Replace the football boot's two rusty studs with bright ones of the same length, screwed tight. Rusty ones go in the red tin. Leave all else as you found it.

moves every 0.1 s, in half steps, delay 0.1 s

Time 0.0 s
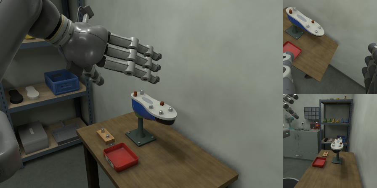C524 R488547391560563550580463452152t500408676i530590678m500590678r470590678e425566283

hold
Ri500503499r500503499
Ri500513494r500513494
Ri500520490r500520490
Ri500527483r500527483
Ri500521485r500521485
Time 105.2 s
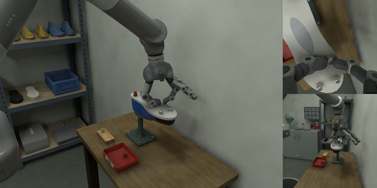C524 R521603461516599503597484516009t500483658i530624657m500515661r470624657e437486413

R500500500500508500500t500516489i500492506m500472480r500493506
R500500500500542500500t500517489i500492506m500470480r500492506
R500500500500578500500i500492506r500492506
R500502500498594499500i500492505r500492506
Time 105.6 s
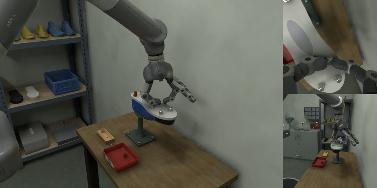C524 R521603462516599499599484494008t500483658i530615665m500514661r470615665e436488418

R500502500498598499500t500518488i500492505r500492505
R498502499500598500500i500492505r500493505
R499502498501598498500i500492505r500495503
R499502498498598499500i500492504r500496502
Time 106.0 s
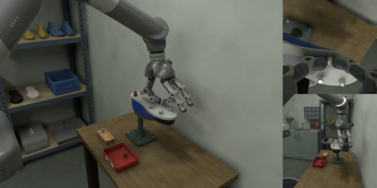C524 R521603462511599489568484429008t500483658i530605671m500514661r470606671e434494428

R499502498498600499500i500491504m500471479r500500499
R499502498500600500500r500498501
R499502498500598500500r500496502
R499502498498598499500r500494503
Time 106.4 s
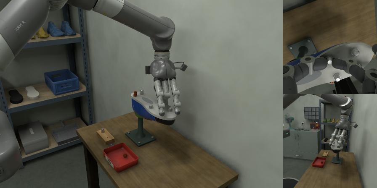C524 R521603462500599484500484401008t500483658i530595675m500514661r470603673e437502435

R499502498498596499500
R499502498500582500500
R497502497500566500500r500497501
R497502497499558502500
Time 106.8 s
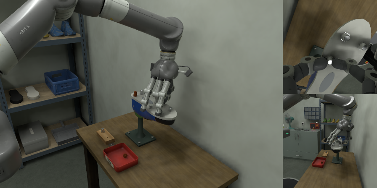C524 R521603462491599487443484419008t500483658i530595676m500514661r470598675e439506438

R497502497499558502500
R497502497500560500500
R497502497500556500500
R497504497499534502500
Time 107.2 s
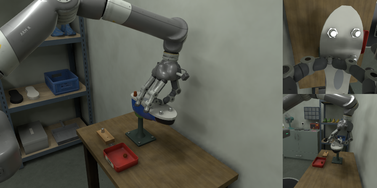C524 R521603462486599493411484456008t500482659i530595676m500514661r470595676e439509439

R497504495499512502500
hold
hold
Rt500510494m500484491
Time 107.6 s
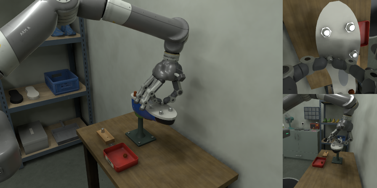C524 R521603462485599495408484465008t500482659i530595676m500513661r470595676e439509439

Rt500501500m500499500
Rt500498500m500501500
R499502496t500497500m500503500
R499486498t500496499m500505500
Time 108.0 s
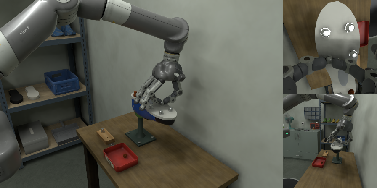C524 R521603461485599495408484466011t500480659i530595676m500514661r470595676e439509439

R498468499500496500500t500493499i500509496m500509500r500508496
R492468506502474499500t500496499i500516492r500518490
R481484515504450499500i500517490m500504499r500520488e485472485
R467492528505428497500i500516489r500517488
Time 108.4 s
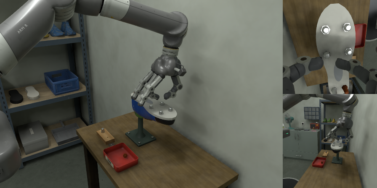C524 R519598463486599493416485448024t500475658i530609669m500522661r470611667e437505437

R454490537505414495500t500501500i500514490r500512491
R444490544504410495500r500508494
R441492546500408492500i500506495r500505496
R442496544498408493500
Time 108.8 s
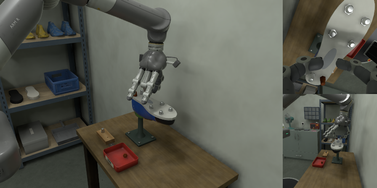C524 R509596471495599490459489409023t500476658i530623659m500522660r470624658e430498436

R442496542495410496500
R447500539492412498500
R455506535492418500500
R468516524494432500500
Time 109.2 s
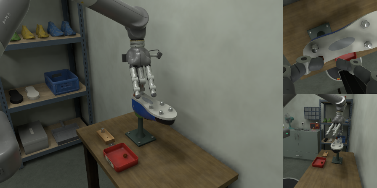C524 R496596480507599486533485407023t500476658i530624657m500522660r470625657e419491434

R482524513493450502500
R493530504496474501500
R499530502
R500520500502500501500
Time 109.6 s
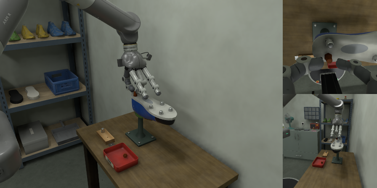C524 R494602482510598485555482418023t500476658i530624657m500522660r470625657e418492435

hold
hold
hold
Rt500504500m500496500
R501500498500502500500t500505500m500495500
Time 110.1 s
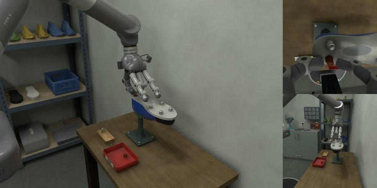C524 R494603482510599486555483418023t500476658i530624657m500522660r470625657e419492435

Rm500495500
Rt500504500m500495500
Rt500503500m500495500
Rt500503500m500495500
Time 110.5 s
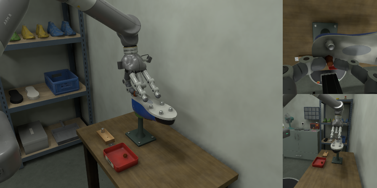C524 R494603482510599486554483418012t500481658i530624657m500516660r470625657e419492435

Rt500502498i500499501m500495497
Rt500509494i500494505m500484490r500496503
Rt500515490i500493506m500475483r500493506
R500500500498496499500t500517489i500492506m500473482r500493506
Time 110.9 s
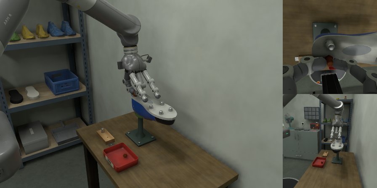C524 R494603482510599486554483418009t500482658i530620661m500514660r470621660e419492435

R500500500498480499500t500518489i500492506m500472482r500492506
R501500498500462500500t500519489i500492506r500492506
R499500498500440500500i500492505r500492506
R499500498498422499500i500492505m500472481r500492505
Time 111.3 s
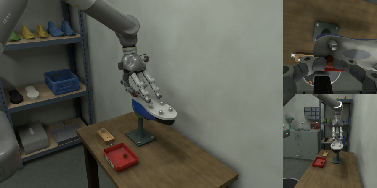C524 R494603482513599490575483436009t500482658i530610668m500514660r470612667e419489432

R499500498498414499500t500518488i500492505
R498500499498420499500i500492505
R498500499499452498500i500492504r500495503
R498500499499484498500r500494503
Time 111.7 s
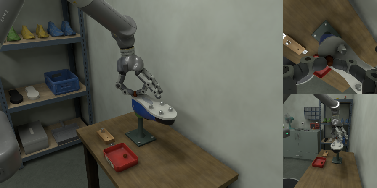C524 R494603482517599497597483483009t500482658i530600674m500514660r470605672e421485425

Ri500496502
Ri500497501r500496502
Rt500514491i500498501m500478486
Rt500505497i500501500m500492496r500501500
Rt500499500i500502499m500500501r500502499
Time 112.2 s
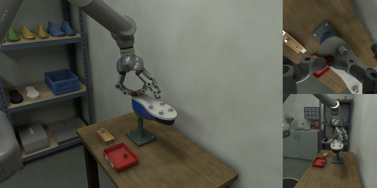C524 R494603482517599497597483484009t500482658i530596676m500515660r470599675e421485425

Rt500498500m500501500
R498500499500510500500t500496500m500502500
R499500502499546498500t500495500m500503499
R499498502497584495500t500497500i500514493m500504499r500512493
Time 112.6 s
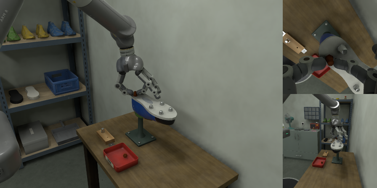C524 R494603482517598494594482470015t500479658i530597675m500517660r470601674e420486427

R499498502495602495500i500519489m500503500r500516490
R502498501495606495500i500516490m500501500r500515490
R502498501495606495500i500511492r500511491
R501496502495606496500i500510492r500509493
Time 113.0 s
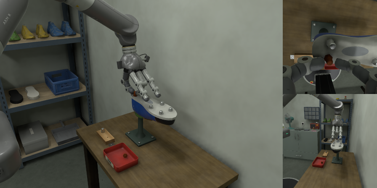C524 R494602482511598482552478417019t500478658i530616665m500520660r470616664e418492435

R501496502494604500500
R502498501494596500500i500504496r500504497
R502500499496560501500i500502498r500502498
Rt500501500i500502498
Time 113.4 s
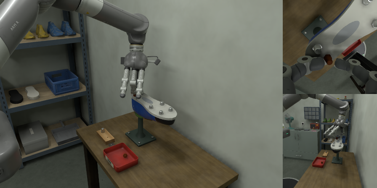C524 R494602482495597475480474406019t500477658i530622660m500520660r470624658e421503445

R501500498500502500500i500504496r500501499
Rr500503497
R500500500
Rt500504500i500503497m500496500r500502498
Rt500505500m500495500
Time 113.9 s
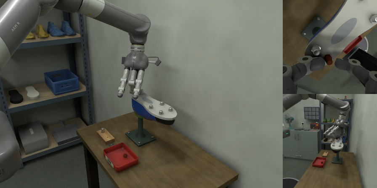C524 R494602482494597475479474406018t500478658i530621660m500520660r470622659e421503445

Rm500495500
Rt500499500m500495500r500503497
Rm500495500
Rt500506496i500502498m500490494r500502498
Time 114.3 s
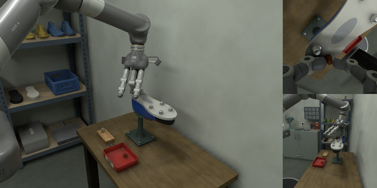C524 R494601482494597475479474406010t500481658i530621660m500514661r470621660e421503445

Rt500513492i500499501m500481487r500499501
Rt500519488i500495504m500475481r500495504
R500500500500492500500t500518489i500493505r500493506
R500500500500452500500t500520488i500492506m500474482r500492506
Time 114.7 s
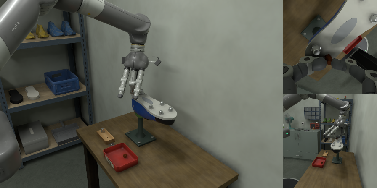C524 R494602482495597475481474405008t500482658i530615665m500513659r470616664e421503445

R499500498500410500500i500492505m500473482r500493505
R499500498500392500500i500492505r500496503
R499500498498388499500i500493504
R499500498498388499500i500493504
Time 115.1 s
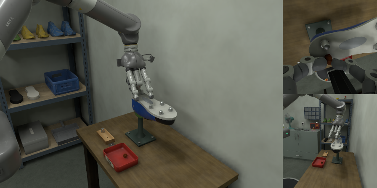C524 R494601482512597477543475413007t500482658i530607671m500513660r470608671e417496441

R499500498500388500500i500494503r500500499
R499500498499388502500i500494503r500499500
R499500498500392500500
R499500498500400500500i500496502r500494503
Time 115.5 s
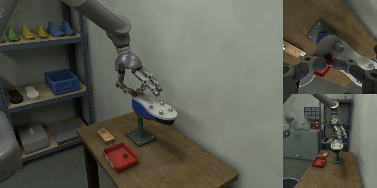C524 R494601482526597497596474486007t500483658i530599675m500513660r470607670e416483425

R499500498500406500500i500496501r500493504
R499500498500414500500i500497501r500493504
R498500499500420500500r500494503
R498500499500424500500
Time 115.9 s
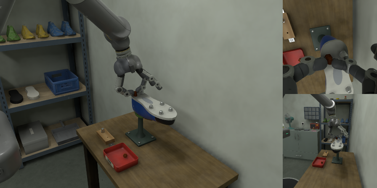C524 R494601482523597512586474543007t500483658i530595676m500513660r470600674e421479416

R498500499500424500500
R498500499500424500500i500499500m500472481r500497501
R498500499499424502500
R498500499499424502500
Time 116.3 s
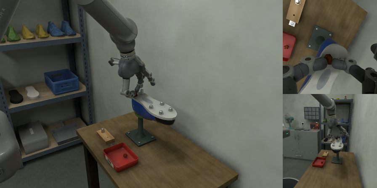C524 R494601482512597523541474587007t500483658i530594676m500513660r470595676e432479405

R498500499502422501500
R498500499502422501500
R498500499501418502500
R498500499499414502500
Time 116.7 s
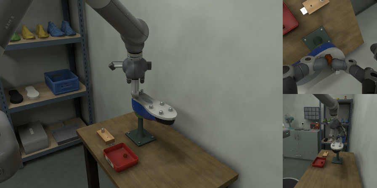C524 R494601483498597525491475596007t500483658i530594676m500513660r470595676e440482401

R498500499501410502500
R496500499501408502500
R496500499502406501500
R496500499502404501500
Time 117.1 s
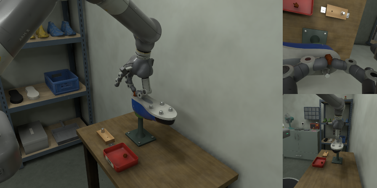C524 R494601483482597518431475568007t500483659i530594676m500513660r470595676e451490399

R498500499499406502500
R498500499499438502500
R497500497499478502500
hold
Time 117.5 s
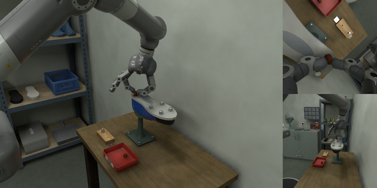C524 R494601483476597505405475520007t500483659i530594676m500513660r470595676e458499403

hold
Rt500512493m500482490
Rt500502499m500496499
Rt500499500m500501500
R499502498499510502500t500497500m500503500
R499502498499544502500t500496499m500504500
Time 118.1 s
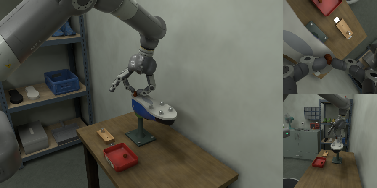C524 R494601483475597506406475521009t500481659i530594676m500513660r470595676e458498403

R499502498500580500500t500494499i500506498m500507500r500505497
R499500496500598500500t500497499i500515492r500516491
R499498496500600500500t500499500i500517491m500503500r500520488
R500500500502596501500t500501500i500516490r500519488
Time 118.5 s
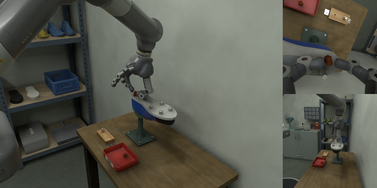C524 R494601482484597520441475577020t500477658i530607670m500520660r470608669e451490399

R498500499502590499500i500514490r500514490
R499500498500588500500i500512491r500509493
R498498499500584500500r500506495
R498500501500580500500i500504496
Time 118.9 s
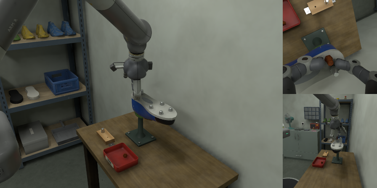C524 R494601482500597526502474597019t500478658i530623658m500520660r470623658e440482400

R498498499498578499500
R498498499498578499500i500502498
R499498502501578498500
R499498502501576498500
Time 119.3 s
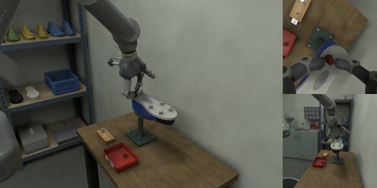C524 R494601482515597521556474578019t500478658i530622660m500520660r470624657e429479407

R500498500498576499500
R498500499498578499500
R499502502498582499500
R499502502498586499500
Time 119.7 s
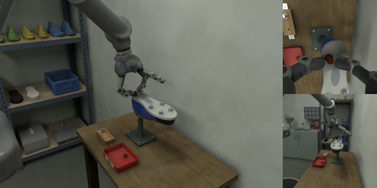C524 R494601482524597509591474532019t500478658i530623658m500520660r470624657e421479416

R499502502498590499500
R499502502498596499500
R499502502498606499500
R501502502498610499500
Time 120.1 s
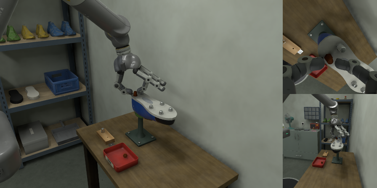C524 R494601482523597490589475462019t500478658i530623658m500520660r470624657e416486429

R501502502498610499500
R502500501498610499500
R502500501498610499500
R502502501500610500500
